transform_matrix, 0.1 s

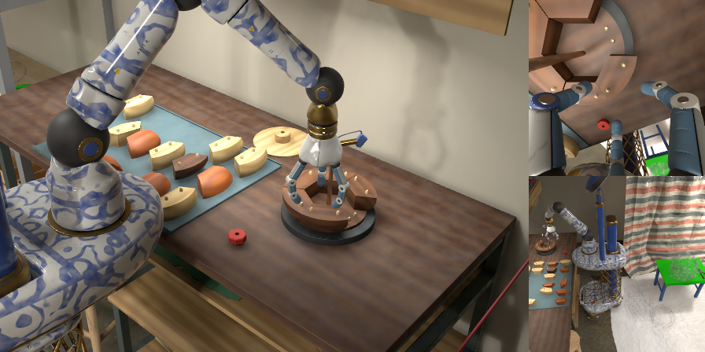R 459 -268 129, 2 1 -100, -86 -51 -2, 79, tips 0 -48 147, 40 24 147, -41 24 147. Base. Camera -479 -956 918, 62 56 -54, 67 -74 1
matrix: 0.514 -0.857 0.018 0.459 -0.858 -0.514 0.006 -0.268 0.005 -0.018 -1.000 0.129; gripper: 0.079; thumb: 0.000 -0.048 0.147; index: 0.040 0.024 0.147; middle: -0.041 0.024 0.147
base: 0.000 0.000 0.000

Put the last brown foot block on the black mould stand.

matrix: 0.585 -0.811 0.012 0.441 -0.811 -0.585 0.008 -0.222 0.000 -0.014 -1.000 0.133; index: 0.040 0.023 0.146; middle: -0.041 0.024 0.146
